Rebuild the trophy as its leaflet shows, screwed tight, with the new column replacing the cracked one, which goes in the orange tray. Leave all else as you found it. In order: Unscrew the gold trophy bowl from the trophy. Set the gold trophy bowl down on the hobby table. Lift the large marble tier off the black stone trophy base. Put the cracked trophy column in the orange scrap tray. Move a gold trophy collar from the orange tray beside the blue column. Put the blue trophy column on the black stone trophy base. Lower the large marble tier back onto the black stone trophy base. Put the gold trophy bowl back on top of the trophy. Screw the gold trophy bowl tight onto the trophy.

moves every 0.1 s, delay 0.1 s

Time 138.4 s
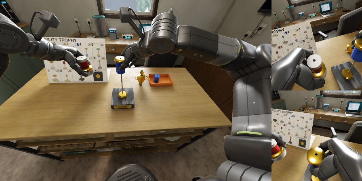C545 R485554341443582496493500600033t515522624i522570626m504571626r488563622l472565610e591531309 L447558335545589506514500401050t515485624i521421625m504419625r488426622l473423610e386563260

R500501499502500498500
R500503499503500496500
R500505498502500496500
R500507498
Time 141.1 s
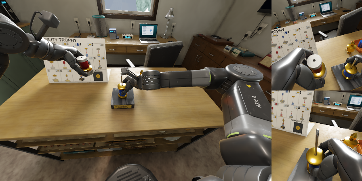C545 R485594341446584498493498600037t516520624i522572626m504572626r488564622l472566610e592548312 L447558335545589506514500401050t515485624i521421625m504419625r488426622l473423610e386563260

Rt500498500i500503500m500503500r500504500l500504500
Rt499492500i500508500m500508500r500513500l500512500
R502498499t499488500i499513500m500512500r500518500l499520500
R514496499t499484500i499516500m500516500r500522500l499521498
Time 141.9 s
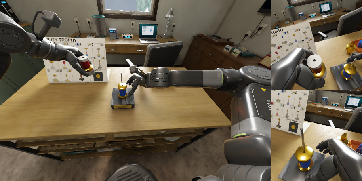C545 R497588342450587498493498600091t515494624i521600626m504599626r487599622l473597606e602545305 L450558336545589506514500401050t515485624i521421625m504419625r488426622l473423610e388563262

R529460509500500484500 L535499504
R522467523501500482500e493475501 L537499504
R517481538501500483500e485480508 L537499504
R511494548501500483500 L537499504e521493518
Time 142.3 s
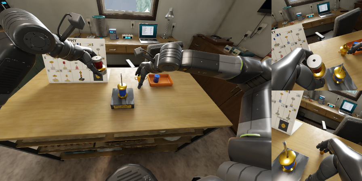C545 R508577351471596499493499600092t515493624i521601626m504600626r487601621l473599605e600537305 L465559338545589506514500401050t515485624i521421625m504419625r488426622l473423610e396561269

R508501552501500484500 L537500504e522493517
R506503553501500485500 L534498504
R507504552501501486500 L531498502
R506504544501501487500 L526499501
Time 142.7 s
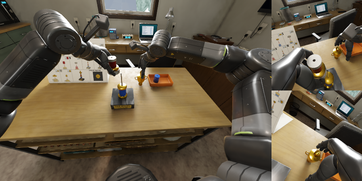C545 R512578372491600499492501600092t515493624i521601626m504600626r487601621l473599605e589534311 L479559340545589506514500401050t515485624i521421625m504419625r488426622l473423610e404559275

R504503533502500490500 L520499501
R501501517 L511499500
R500499505 L503498499
hold
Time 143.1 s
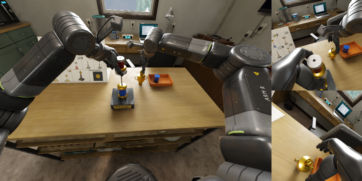C545 R514579381500600500492500600092t515493624i521601626m504600626r487601621l473599605e583533313 L484559340545589506514500401050t515485624i521421625m504419625r488426622l473423610e408558277

hold
Lt501479496i499513498m501507499
R499506500500501499500t500505500i500495500m500496500r500494500l500495502 L498500499
R498519500i500491500 L498503499
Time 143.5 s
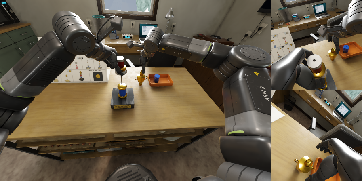C545 R514580381500600500493500600090t515494625i521599626m504599626r487600621l473597606e583534313 L484559340545589506514500401050t515485624i521420625m504419625r488426622l473423610e408558277

R498533499i500497500m500496500r500494500 L498505498
R499542498t500504500i500498500m500496500r500495500l499501500 L499506498499500500500
R500540499t500504500i500498500m500496500 L499508498
R500532498i500497500m500496500 L500512498
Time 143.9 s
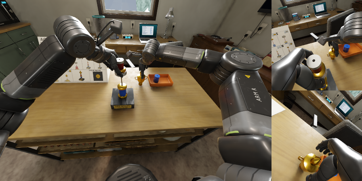C545 R514597381501600500493500600077t515501625i521592626m504593626r487592621l473593608e583540315 L484563340545589505514499401050t515485624i521420625m504419625r488426622l473423610e408560277

R500519498t499500500i500502500m500500499 L499516498
R499507498t500506501i500499500m500498500 L499516498
R499500499t500501500i500500499m500499500 L499516499
Rt500504500i500499500 L499517499
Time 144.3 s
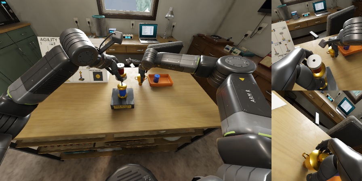C545 R513600381501600500493500600072t515504625i521592626m504591625r488592621l472593608e583542315 L484570340545589506514499401050t515485624i521420625m504419625r488426622l473423610e407565276

Rt500511500i500496501m500496500 L499518499
Rt500498500i500499500m499500500 L499517498
Rm500501500 L499516498
Rt500492499 L499515499e496508496
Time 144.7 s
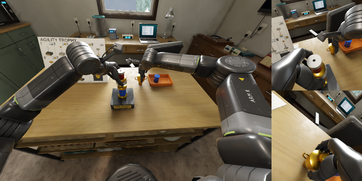C545 R513600381501600500493500600072t515504625i521591626m504591625r488592621l472593608e583542315 L484577340545589506514499401050t515485624i521420625m504419625r488426622l473423610e406570274

Rm500501500 L499513499
L499510499
L499506498
hold
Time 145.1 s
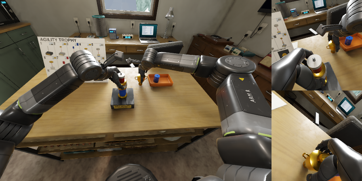C545 R513600381501600500493500600074t515502624i521591625m504591625r488592621l472593608e583542315 L484581340545589506514499401050t515485624i521420625m504419625r488426622l473423610e405572273

Lr500503499
L499500499
hold
Rt500504500i500498500m500497500r500497500l500497501 Lt501484498i499510499m500505499r500501500
Rt500509500i500492500m500492500r500491500l500492501 Lt500495500i500503500m500502500
R500499499500499500500t500513500i500488500m500488500r500487500l500489501 Lt500501500i500499500m500499500r500499500l500499500
Rt500512500i500488500m500488500r500488500l500488500 Lt500501500i500499500m500498500r500498500l500498500
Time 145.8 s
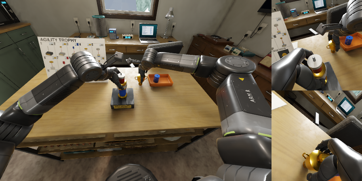C545 R514600381501600500493500600064t515508624i521586626m504586625r488586621l473587609e583542315 L484581340545589506514499401051t515486624i521420625m504419625r488427621l473423610e405572273

R500498499500500500500t500511500i500488500m500489500r500489500l500494500 Lt500501500i500498500m500498500r500497500l500497500
Rt500503500i500499500m500501500r500498500 Lt500502500i500498500m500497500r500497500l500497500
Rt501510499i500498499m500501499 Lt500507500i500494500m500495500r500492500l500493500
Rt501518498i499495499m500499499r500502500 Lt500512500i500490500m500490500r500484500l500487498
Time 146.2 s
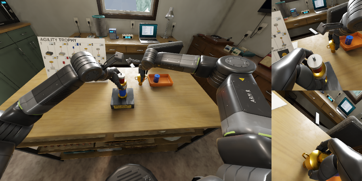C545 R514600381501600500493500600051t515513625i521579626m504579626r488575621l473579609e583542315 L484582340545589505514499401056t515488624i521417625m504416625r487423621l473420610e405572273

R499496499i499492499m500496499 L497498498t500515500i500486500m500485500r500481500l500484496
R499484498500497500500t501517497i499487499m500492499r500497500l500497500 L485497497t500513500i500488500m500487500r500484500l500487496
R499469498500493501500t501517497i500486498m501491498r500496500l500496500e504486496 L471496494m500494500r500491500
R496455494500489501500 L459494491t500503500
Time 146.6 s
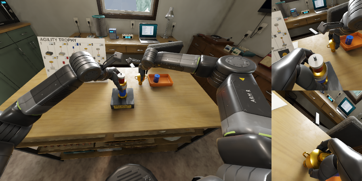C546 R513595381500600500489501599049t515516624i521580625m504580625r488575621l472576609e584540314 L478581339545589506514499401090t515506624i521401626m504400625r487401622l472402605e401572271

R493447490501487500500 L452493487
R488447483500486500500 L448490483501500499500
R484450478500486500500 L447489480
R481453474500485500500 L447488479l500498499e466495464
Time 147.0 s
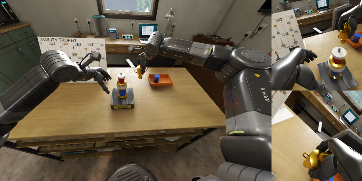C545 R510576375500600500471500596049t515516625i522579625m504579625r488573621l472575609e586533312 L459578334546589507514500401090t515506625i521401626m504401625r487401622l473402606e388573259

R480453472500484500500 L446488479
R481453473500485500500 L446487479500500499500
R481453473500485500500 L448488479
R481455472500485500500 L456489483
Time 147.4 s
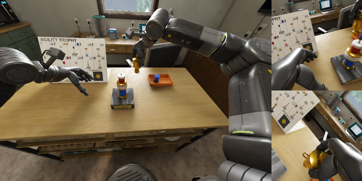C545 R502557365500600500451500587049t515515625i522579625m504579625r488573621l472575609e584526311 L438574326546588507515500401090t515506625i521401626m504401625r487401622l473401605e376571244

R480458471500485500500 L467492487
R479468470500486500500e489485498 L482495492
R478479468499487500500e488487499
R477491467499488500500e490492500
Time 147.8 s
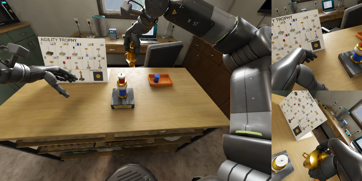C545 R495545355500600500437500577049t515515625i522579625m504579625r488573621l472575609e580520310 L429572323547588507514500401090t515506625i521401626m504401625r487401622l473401605e373570238

R478499468500489500500
R480502470500491500500
R483502474500493501500
R490501484500496501500
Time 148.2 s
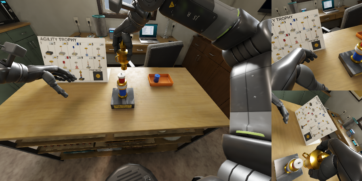C545 R486545343501600500426500568049t515515625i522579625m504579625r488573621l472575609e577519310 L429571322546588507514500401090t515506625i521401626m504401625r487401622l473401605e373570238

hold
hold
hold
hold
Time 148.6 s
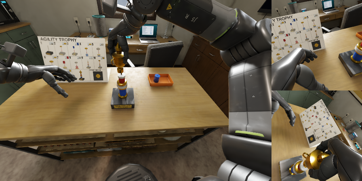C545 R484545340500600500425500566049t515515625i522579625m504579625r488573621l472575609e577519311 L429571322546588507514500401090t515506625i521401626m504401625r487401622l473401605e373570238

Rt502519496m500493499
R502499500 L501499499
R503499500
L502499500
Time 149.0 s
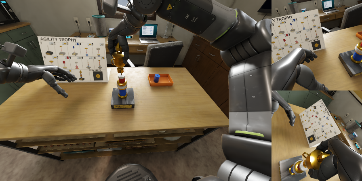C545 R484545341500600500425500566049t516516624i522579625m504579625r488573621l472575609e578519311 L429571322546588507514500401090t515506625i521401626m504401625r487401622l473401605e373570238

R501498499
hold
hold
R501501499500500499500
R501504499
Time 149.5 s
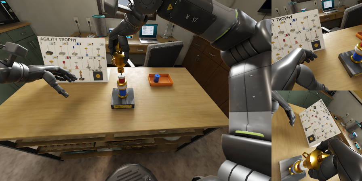C545 R484545341500600500425500566049t516516624i522579625m504579625r488573621l472575609e577519311 L429571323546588507514500401090t515506625i521401626m504401625r487401622l473401605e373570238

R501506499
R501506499
R501506499
R501506499
